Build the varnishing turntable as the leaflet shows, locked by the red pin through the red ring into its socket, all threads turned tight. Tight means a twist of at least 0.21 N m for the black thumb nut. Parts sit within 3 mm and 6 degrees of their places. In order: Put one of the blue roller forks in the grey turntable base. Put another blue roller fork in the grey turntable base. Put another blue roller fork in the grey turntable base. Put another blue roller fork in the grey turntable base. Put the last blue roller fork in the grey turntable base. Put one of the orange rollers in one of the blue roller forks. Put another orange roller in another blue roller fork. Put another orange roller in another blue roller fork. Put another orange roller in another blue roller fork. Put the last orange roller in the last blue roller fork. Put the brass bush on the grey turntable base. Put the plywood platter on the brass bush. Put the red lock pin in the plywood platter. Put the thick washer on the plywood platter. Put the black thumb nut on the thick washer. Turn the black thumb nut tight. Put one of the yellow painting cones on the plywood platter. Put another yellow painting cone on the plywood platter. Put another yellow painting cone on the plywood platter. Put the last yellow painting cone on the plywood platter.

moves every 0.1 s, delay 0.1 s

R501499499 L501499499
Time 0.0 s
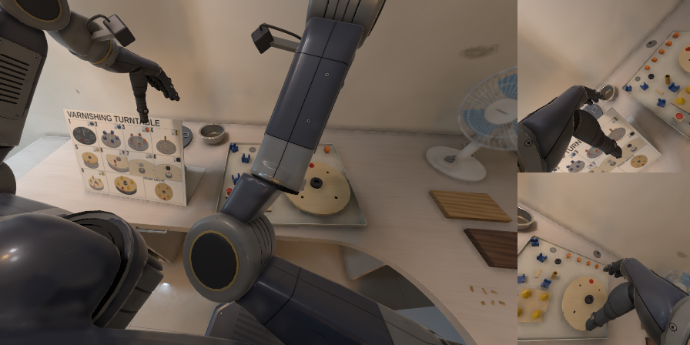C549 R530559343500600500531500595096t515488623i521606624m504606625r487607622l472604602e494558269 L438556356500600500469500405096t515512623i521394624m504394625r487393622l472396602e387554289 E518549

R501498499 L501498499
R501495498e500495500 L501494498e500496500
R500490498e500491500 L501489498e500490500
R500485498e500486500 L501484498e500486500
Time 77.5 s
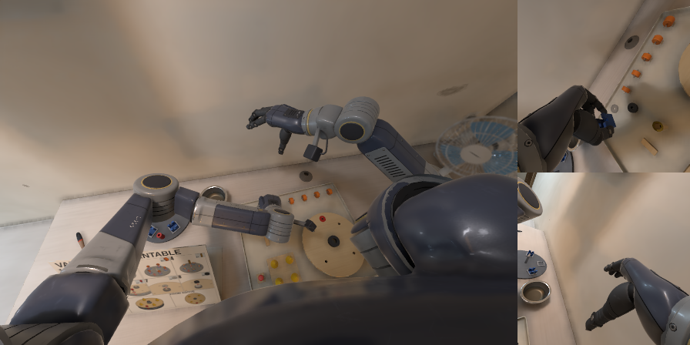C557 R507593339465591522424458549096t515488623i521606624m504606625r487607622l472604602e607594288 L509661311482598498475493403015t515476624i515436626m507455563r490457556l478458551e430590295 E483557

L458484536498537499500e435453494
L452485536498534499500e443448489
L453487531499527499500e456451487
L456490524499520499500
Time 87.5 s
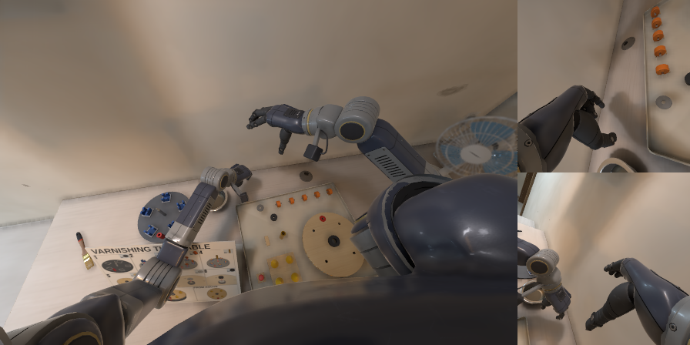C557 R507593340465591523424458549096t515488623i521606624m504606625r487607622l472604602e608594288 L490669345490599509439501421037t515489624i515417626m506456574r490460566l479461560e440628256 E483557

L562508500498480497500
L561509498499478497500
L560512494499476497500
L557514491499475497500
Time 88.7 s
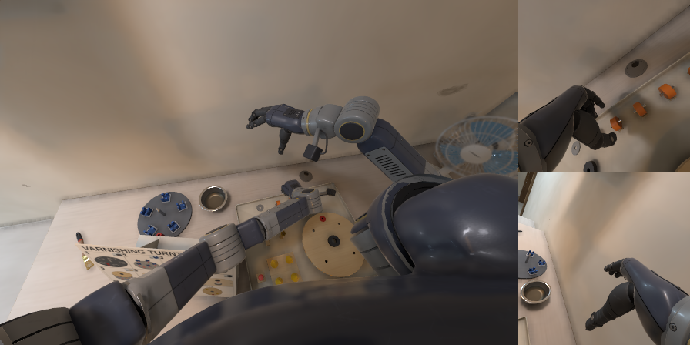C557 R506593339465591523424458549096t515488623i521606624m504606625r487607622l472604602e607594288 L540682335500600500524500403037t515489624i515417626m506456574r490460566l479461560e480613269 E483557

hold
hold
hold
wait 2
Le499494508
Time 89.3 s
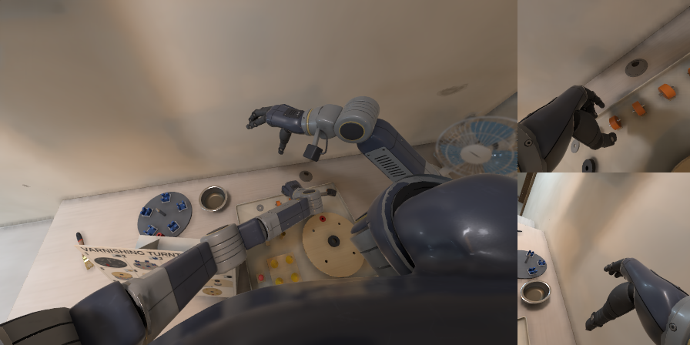C557 R506593339465591522424458549096t515488623i521606624m504606625r487607622l472604602e607594288 L540682335500600500524500403037t515489624i515417626m506456574r490460566l479461560e480613269 E483557

Le498492512
L499499500e498492512
Le498492512
Le499491512
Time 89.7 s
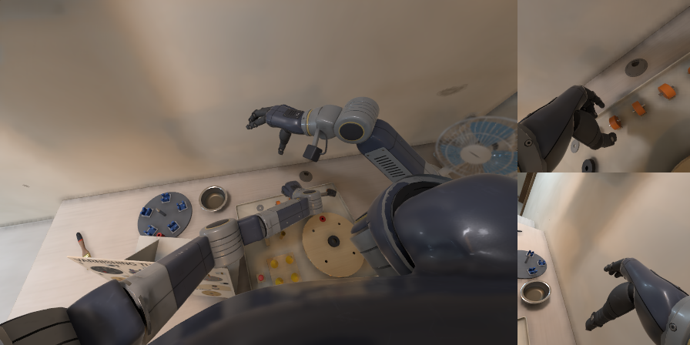C557 R506593339465591522424458549096t515488623i521606624m504606625r487607622l472604602e607594288 L540683335500600500524500403037t515489624i515417626m506456574r490460566l479461560e478610274 E483557

Le499491511
Le500490510
Le501490510
Le501489510
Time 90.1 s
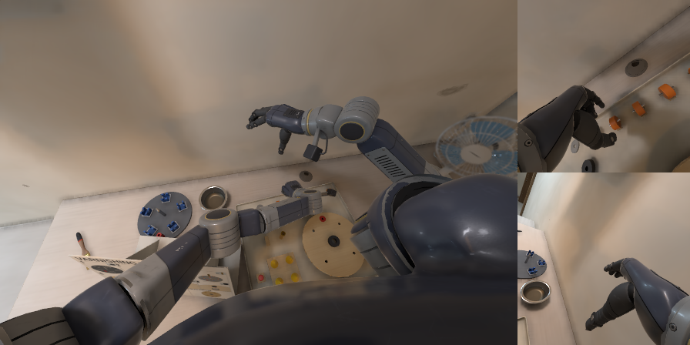C557 R506593339465591522424458549096t515488623i521606624m504606625r487607622l472604602e607594288 L540683335500600500524500403037t515489624i515417626m506456574r490460566l479461560e478606278 E483557

hold
hold
hold
L499500498500500497500
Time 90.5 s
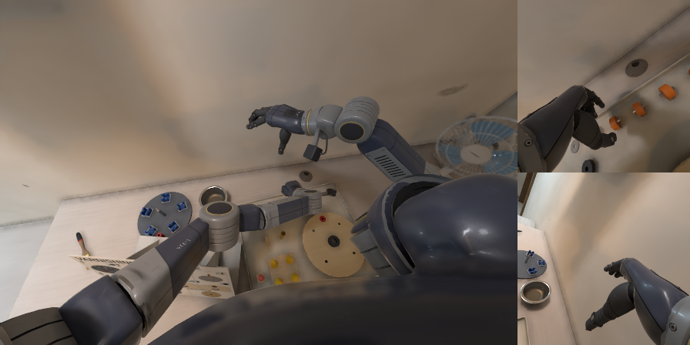C557 R506593339465591522424458549096t515488623i521606624m504606625r487607622l472604602e607594288 L540682335500600500524500403037t515489624i515417626m506456574r490460566l479461560e478604280 E483557

L498500498501500493500
L497500499503500490500
L497500499503500487500
L497500498503500488500
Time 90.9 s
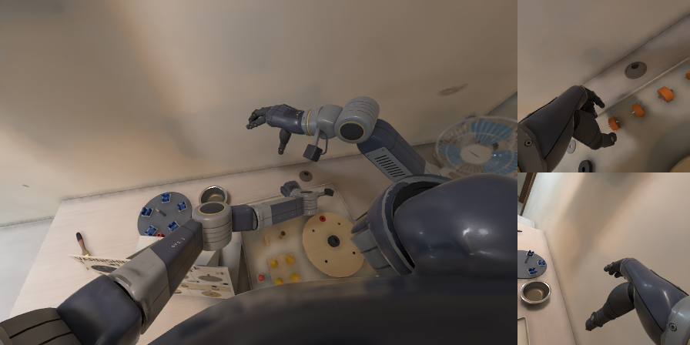C557 R506593339465591522424458549096t515488623i521606624m504606625r487607622l472604602e607594288 L540683335511599503524500403037t515489624i515417626m506456574r490460566l479461560e468608280 E483557

L498500498502500492500
L499500498501500496500e493501501
hold
hold
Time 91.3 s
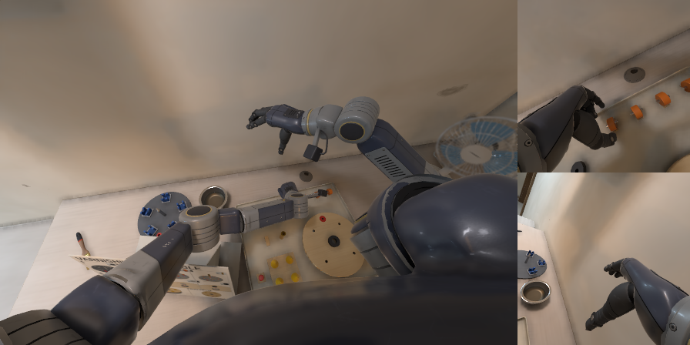C557 R507593339465591522424458549096t515488623i521606624m504606625r487607622l472604602e607594288 L540683335522598505524500403037t515489624i515417626m506456574r490460566l479461560e464610280 E483557

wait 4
L499499498
hold
hold
hold
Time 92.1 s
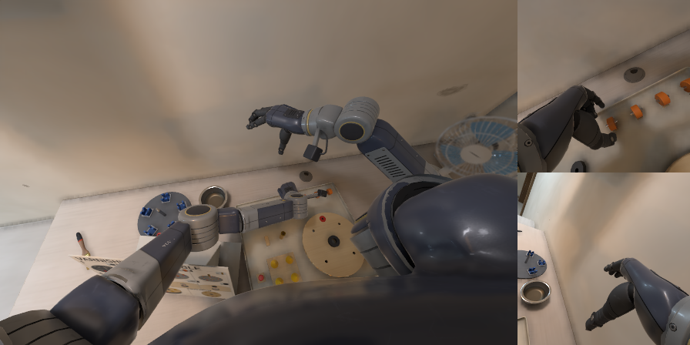C557 R506593339465591522424458549096t515488623i521606624m504606625r487607622l472604602e607594288 L540683334522598505524499403037t515489624i515417626m506456574r490460566l479461560e464610280 E483557

L499506500t500495500i500504500
L499513500501500499500
L500516499t500495500i500505500
L500515499t500496500i500505500
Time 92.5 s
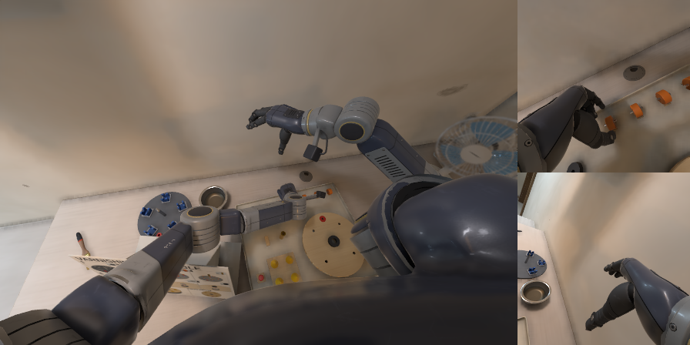C557 R506593339465591522424458549096t515488623i521606624m504606625r487607622l472604602e607594288 L540689335522597505524500403030t515484624i515422626m506456574r490460566l479461560e465611279 E483557

L499511499t500497500i500506500
L499508499t500496500i500506500
Lt500496500i500507500
Lt500496500i500507500
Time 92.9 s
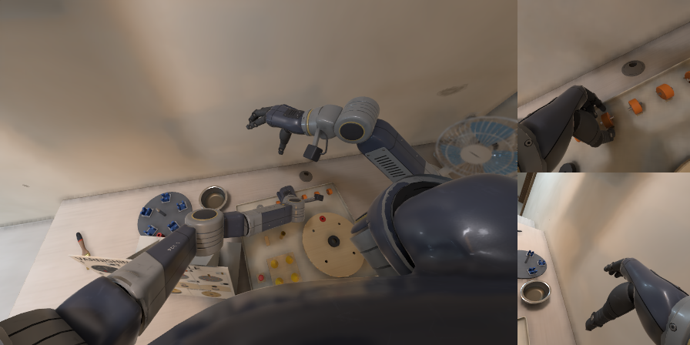C557 R506593339465591522424458549096t515488623i521606624m504606625r487607622l472604602e607594288 L540692335522597506524500403022t515480624i515429626m506456574r490460566l479461560e468611278 E483557

L499499499t500496500i500507499
Lt500496500i500507500
Lt500496500i500506500
Lt500498499i500503499
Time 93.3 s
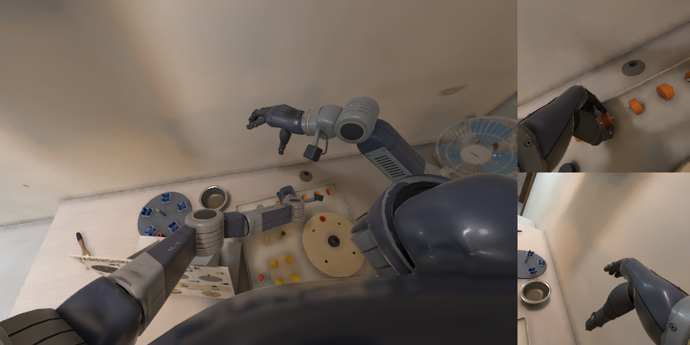C557 R506593339465591522424458549096t515488623i521606624m504606625r487607622l472604602e607594288 L540692335522597506524500403016t515477625i515435626m506456574r490460566l479461560e467611278 E483557

Lt500495499i501505498m500500497r500500497l500500498
hold
Lt501492499i501506499m500500497r500500497l501500497
Lm500500497r500500497
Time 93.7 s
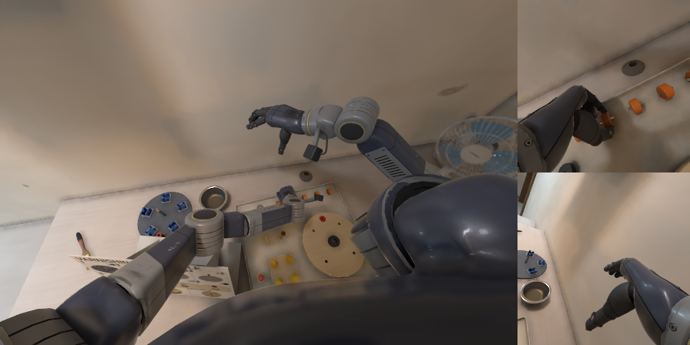C557 R506593339465591522424458549096t515488623i521606624m504606625r487607622l472604602e607594288 L540692335522597506524500403016t515477624i515436625m506456571r490460563l479461557e467611278 E483557

L500498499t501491498i501508498m500500497r500500497l501499498
L500492499t501490498i501510497m500500497r500500497l500500498
L499484499i501511497m500500497r500500497l500500498
L492477502499501501500m500500497l500499498
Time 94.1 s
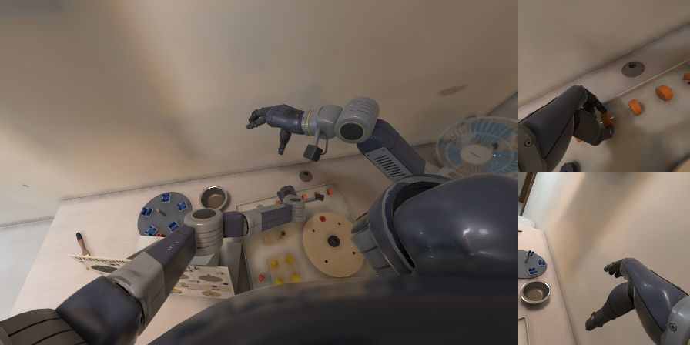C557 R506593339465591522424458549096t515488623i521606624m504606625r487607622l472604602e607594288 L540688335522597506524500403015t515476624i515436626m506456567r490460560l479461555e466611279 E483557

L484474505498502502500m500500497r500499498l500499498e477498510
L470476510497504502500m500500497r500499498l500499498e465499510
L456482513496506503500e456501506
L445487514495507503500e452502501
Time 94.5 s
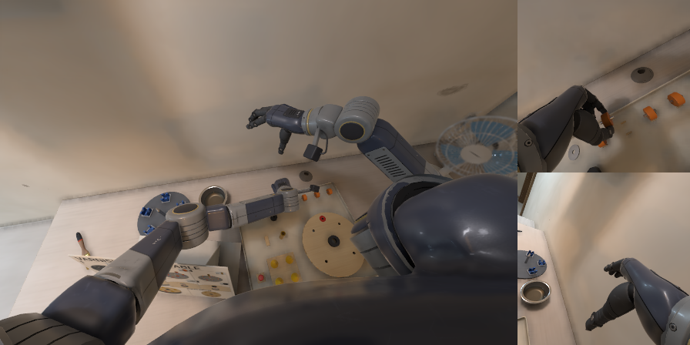C557 R506593339465591522424458549096t515488623i521606624m504606625r487607622l472604602e607594288 L527679339519598500519497402015t515476624i515436626m507456564r490459557l478460552e451611282 E483557

L442490514495507503500m500499499r500499499l500499499e452501497
L440492512495506503500e455500493
L440494510496506503500e457500490
L439495508497505503500r499499499e459499488
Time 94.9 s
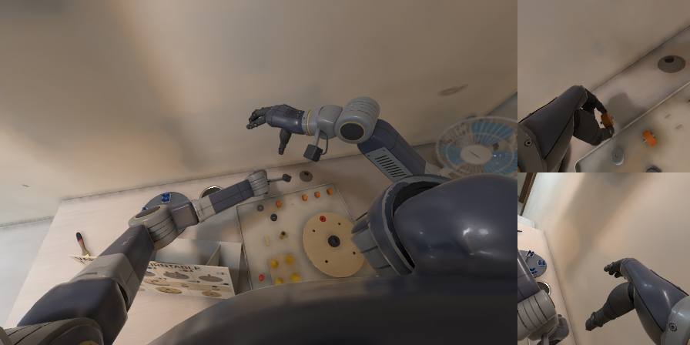C557 R507593339465591522424458549096t515488623i521606624m504606625r487607622l472604602e608594287 L502675344515599492510491401016t515476624i515436626m507455563r490458557l478459551e431612279 E483557

L439496506497505503500e461498486
L438497504497504502500e463497483
L438498501497504502500e465496482
L438498499497504502500e467494481
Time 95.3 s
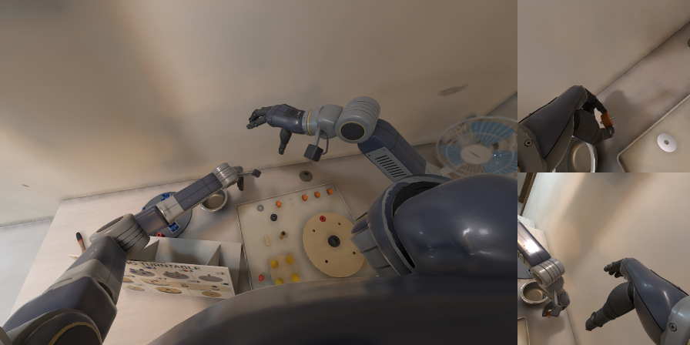C557 R507593339465591522424458549096t515488623i521606624m504606625r487607622l472604602e608594287 L475674346511599487504487401016t515476624i515436626m507455563r490458556l478459551e414611271 E483557

L438498498498503502500e470494480
L438498495498503502500e472493478
L439499493498503502500e474492478
L439499491498503502500e475492478
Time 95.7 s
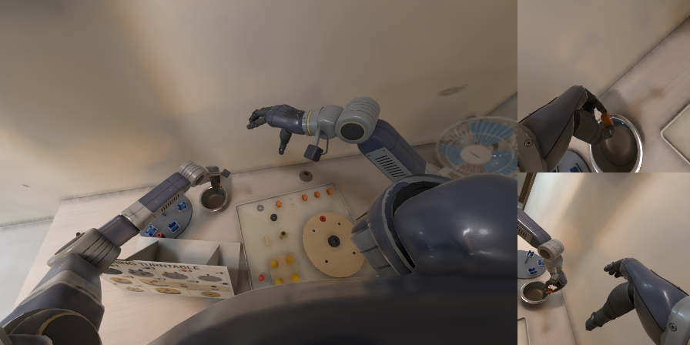C557 R507593339465591522424458549096t515488623i521606624m504606625r487607622l472604602e608594287 L445674344507598483499483401016t515476624i515436626m507455563r490458556l478459551e401608261 E483557

L439500490498502502500e477492478
L440500488498502502500e480491477
L440501486499502502500e482490477
L440501483499502501500e483491477
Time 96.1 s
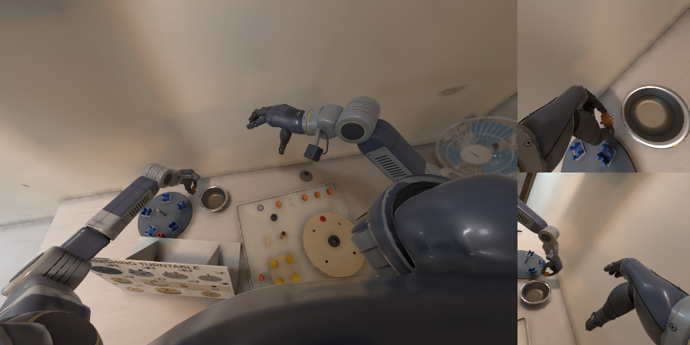C557 R507593339465591522424458549096t515488623i521606624m504606625r487607622l472604602e608594287 L422674340504598481496481402016t515476624i515436626m507455563r490458556l478459551e392605251 E483557

L440501481498502501500e486492478
L442502480498502501500e489493479
L443502479499502502500e490493480
L445503477499502502500e492494481
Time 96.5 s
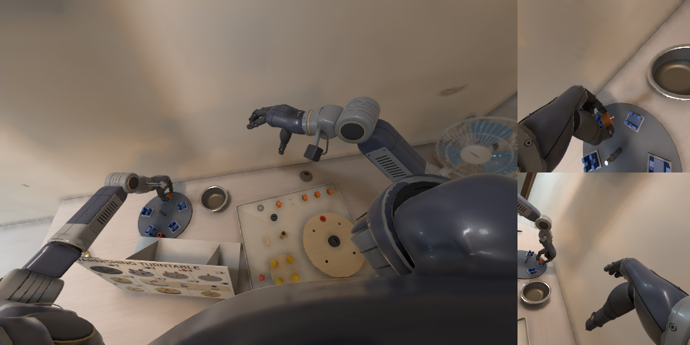C557 R507593339465591522424458549096t515488623i521606624m504606625r487607622l472604602e608594288 L396675331502598479494479402016t515476624i515436626m507455563r490458556l478459551e387601241 E483557

L448503476499502501500e495496484
L456503479e497497488
L466504482499501501500e498498492
L479507488t500490498r500499500e500501497
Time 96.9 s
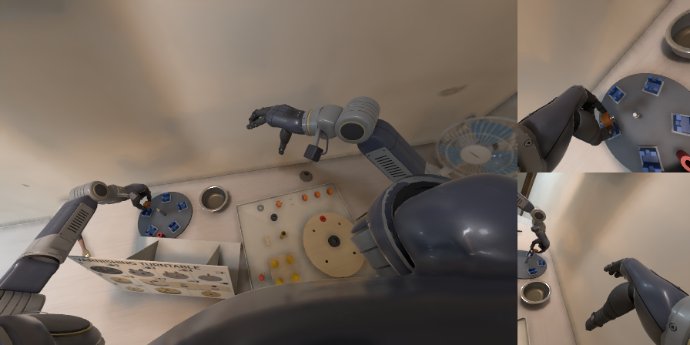C557 R507593339465591522424458549096t515488623i521606624m504606625r487607622l472604602e608594288 L377677323500598478492478403016t515476624i515436626m507455563r490458556l478459551e386600235 E483557

L490509494e502503501
L497506498e502502502
Le501500501
hold
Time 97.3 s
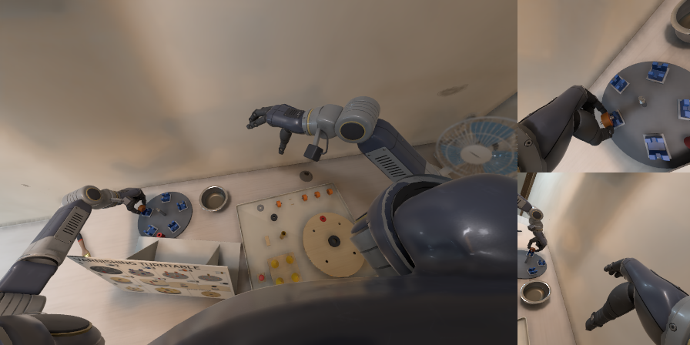C557 R507593339465591522424458549096t515488623i521606624m504606625r487607622l472604602e608594288 L374680321500597478492478403016t515476624i515436626m507455563r490457556l478459551e386601235 E483557

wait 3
L501500500
L502499500
hold
hold
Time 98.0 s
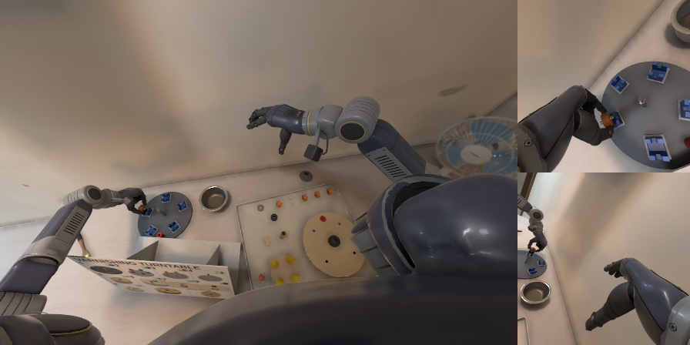C557 R507593339465591522424458549096t515488623i521606624m504606625r487607622l472604602e608594288 L374680321500597478492478403016t515476624i515436626m507455563r490457556l478459551e386601235 E483557

hold
L499503499
L499506498500499501500
L500506499
L501504499
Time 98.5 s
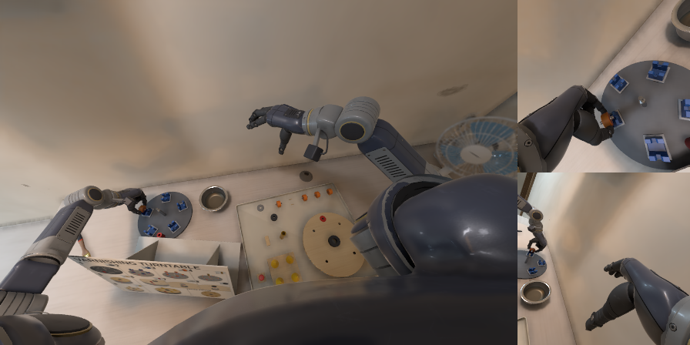C557 R507593339465591522424458549096t515488623i521606624m504606625r487607622l472604602e608594288 L374682321499597477493477403016t515476624i515436626m507455563r490457556l478459551e387602236 E483557

L503502499501500499500
L503502499500500497500
L500503499499500492500
L497504500498500487500
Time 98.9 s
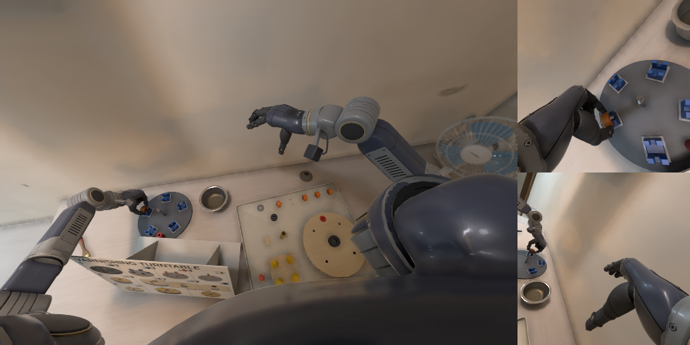C557 R507593339465591523424458549096t515488623i521606624m504606625r487607622l472604602e608594288 L374683321502597477492478403016t515476624i515436626m507455563r490457556l478459551e387603237 E483557

L495505500498500487500
L496506500499500490500
L498507499500500495500
L500506499
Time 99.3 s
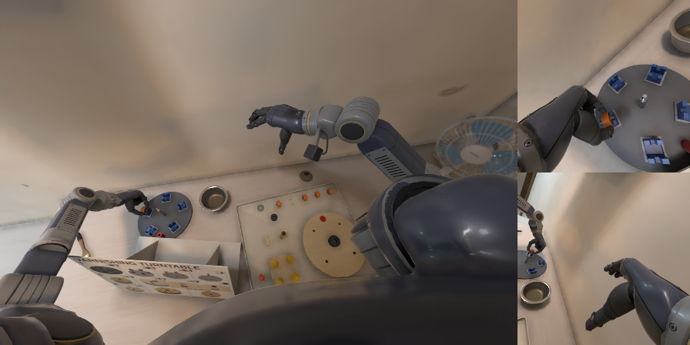C557 R507593339465591522424458549096t515488623i521606624m504606625r487607622l472604602e608594287 L373686321519595475488477403016t515476624i515436626m507455563r490457556l478459551e389603244 E483557

L501505499
L501504499
hold
hold
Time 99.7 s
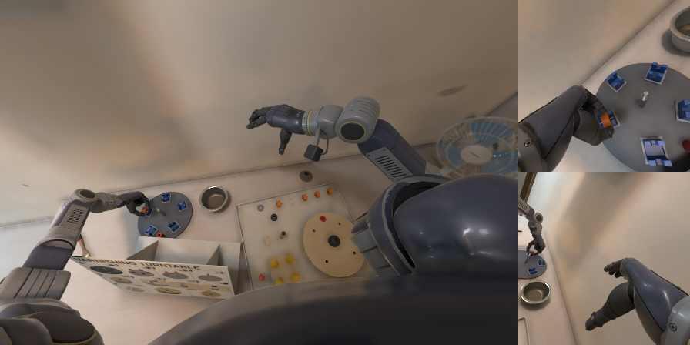C557 R507593339465591523424458549096t515488623i521606624m504606625r487607622l472604602e608594288 L373688321519595475488477403016t515476624i515436626m507455563r490457556l478459551e390604246 E483557

hold
Lt500495499i501505499
Lt499500500i500501500
Lt500501500i500499500
Lt500502500i500497500
Lt500503500i500496500
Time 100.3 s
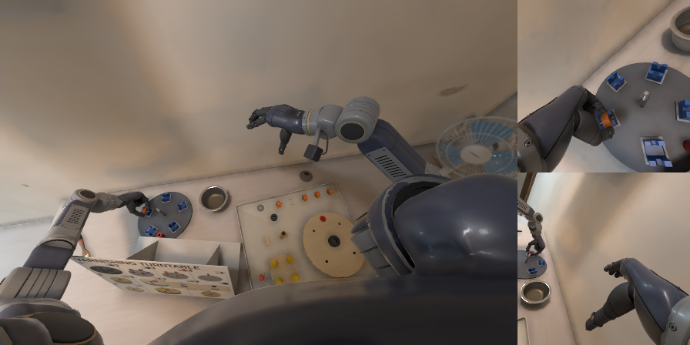C557 R507593339465591522424458549096t515488623i521606624m504606625r487607622l472604602e608594288 L373688321519595475489477403018t515478624i515435626m507455563r490457556l478459551e390604245 E483557

Lt500507500i500490500m500500502r500501502l500501501
Lt501513500i500484500m500501507r500500504l500501504
Lt501509500m500502507r500501504l500501503
Lt500504500m500501507r500501503l501501505
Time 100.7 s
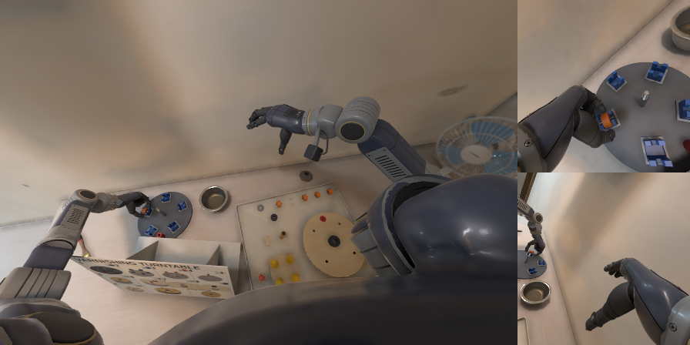C557 R507593339465591522424458549096t515488623i521606624m504606625r487607622l472604602e608594288 L373688321519595475489477403037t515489624i515419626m507456569r490458560l478460554e390604245 E483557

Lm500500505r500503504l501500503
Lr500502504l500500503
Ll500500502
Lr500500502
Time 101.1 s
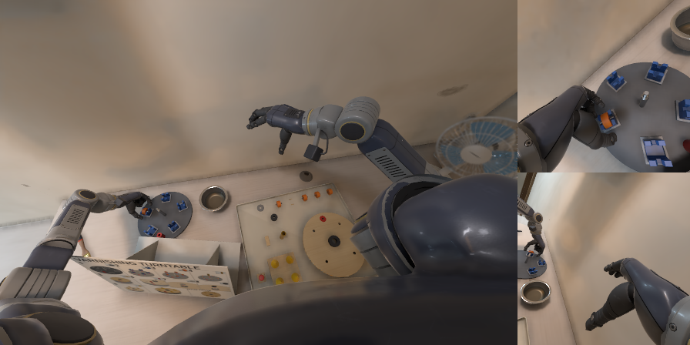C557 R507593339465591522424458549096t515488623i521606624m504606625r487607622l472604602e608594288 L373688321519595475489477403038t515489624i515417626m507456574r490460564l478460558e390604245 E483557

hold
L500498500r500500501
L500496500l501501501
L501491499
L501484498
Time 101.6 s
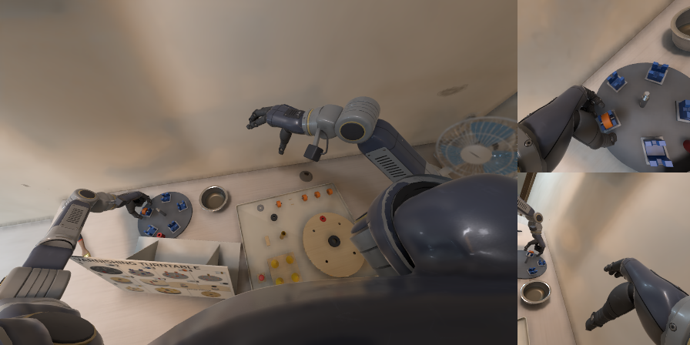C557 R507593339465591522424458549096t515488623i521606624m504606625r487607622l472604602e608594287 L373687321519595475488477403038t515489625i515417626m507456574r490460566l479461559e390603245 E483557

L504474501500500499500e491490491
L508465504500499499500e489487489
L521464510501498499500e491489491
L538471519501498498500e496494498
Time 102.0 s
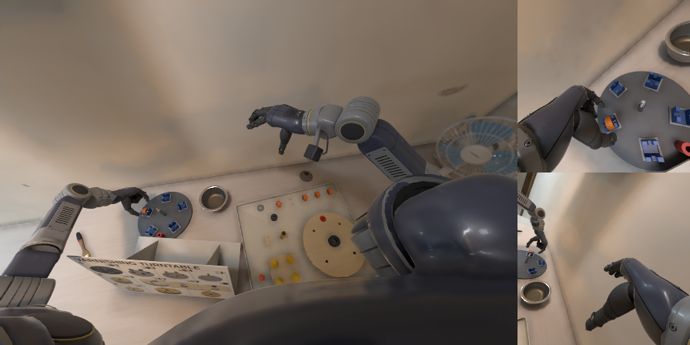C557 R507593339465591522424458549096t515488623i521606624m504606625r487607622l472604602e608594288 L376675323520595476490478403038t515489625i515417626m507456574r490460566l479461560e386599240 E483557

L550480525502497498500e500499506
L556488526502497498500e503502511
L558492525502496498500e506504514
L559495523502496498500e507505516
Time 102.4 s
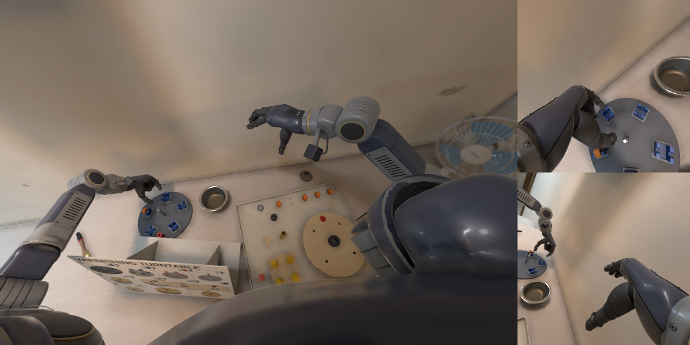C557 R507593339465591522424458549096t515488623i521606624m504606625r487607622l472604602e608594288 L401667335524595480494481402038t515489625i515417626m507456574r490460566l479461560e386599243 E483557

L559497521502496498500e508505518
L559499519502496498500e511506520
L560500517503496498500e513507521
L561501515503497498500e515507522
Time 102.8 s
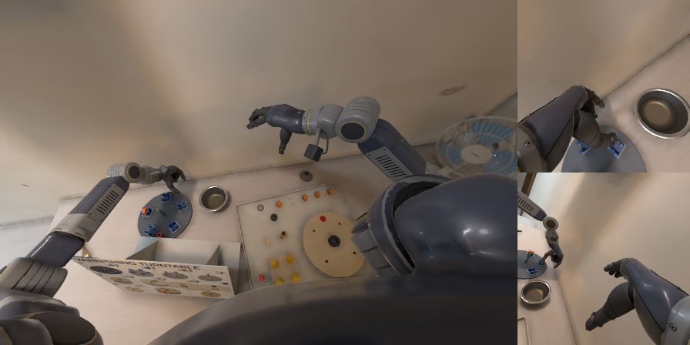C557 R507593339465591522424458549096t515488623i521606624m504606625r487607622l472604602e608594288 L423667343527595483498483401038t515489625i515417626m507456574r490460566l479461560e391602251 E483557

L561502513502497498500e517508523
L561503511502496498500e520510523
L561503510503496498500e523511522
L562503508503496498500e527511522
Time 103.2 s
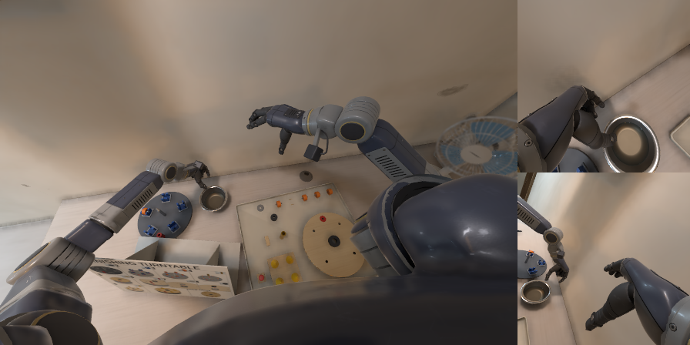C557 R507593339465591523424458549096t515488623i521606624m504606625r487607622l472604602e608594288 L450668349530595488503486401038t515489625i515417626m507456574r490460566l479461560e399606261 E483557

L562504505503496498500e530511521
L562505503503496498500e532511520
L562505501503496498500e534511519
L562505499503496498500e537509519
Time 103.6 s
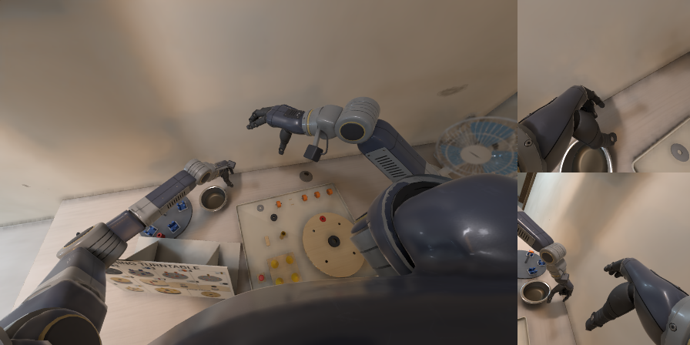C557 R507593339465591522424458549096t515488623i521606624m504606625r487607622l472604602e608594287 L477670352533594493508490401038t515489625i515417626m507456574r490460566l479461560e413611270 E483557

L561506497502496498500e539507518
L561507495503496498500e541506516
L561507493503496498500e543504515
L561507491503496498500e545502514
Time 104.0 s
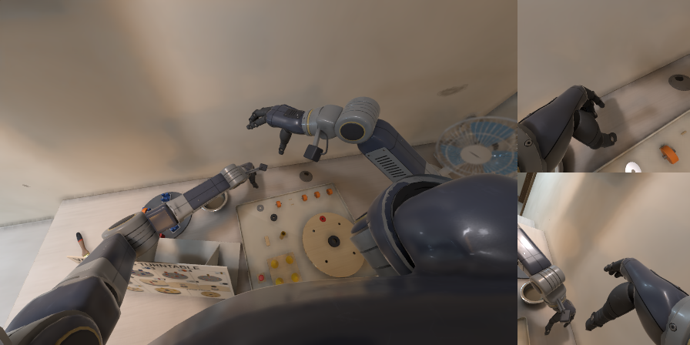C557 R507593339465591522424458549096t515488623i521606624m504606625r487607622l472604602e608594287 L504673351536593498513493401038t515489625i515417626m507456574r490460566l479461560e430613277 E483557

L561508489503496499500e548499512
L560508487503496499500e550497509
L559508485504496498500e552495505
L557509483503496498500e553493501
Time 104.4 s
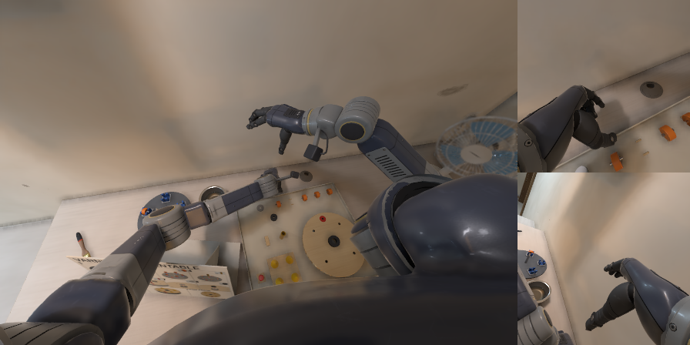C557 R507593339465591522424458549096t515488623i521606624m504606625r487607622l472604602e608594288 L531677347537593504519496402038t515489625i515417626m507456574r490460566l479461560e452612281 E483557

L551509483503496498500e552492497
L542508484503497499500e546492494
L531507487502498499500e537492493
L519506491
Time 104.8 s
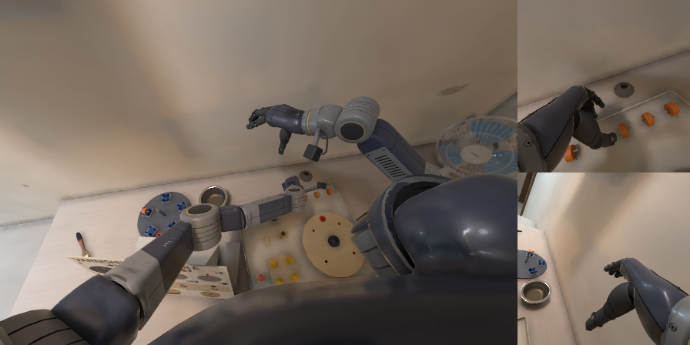C557 R506593339465591522424458549096t515488623i521606624m504606625r487607622l472604602e607594288 L552681340539592509524500403038t515489625i515417626m507456574r490460566l479461560e471608279 E483557

L509505495501499499500
L503502497
hold
hold
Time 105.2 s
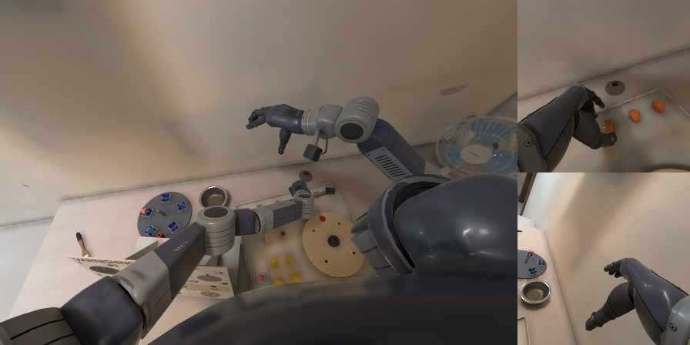C557 R506593339465591522424458549096t515488623i521606624m504606625r487607622l472604602e607594288 L556683339540591510525500403038t515489625i515417626m507456574r490460566l479461560e475608278 E483557

hold
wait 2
L498499498
hold
hold
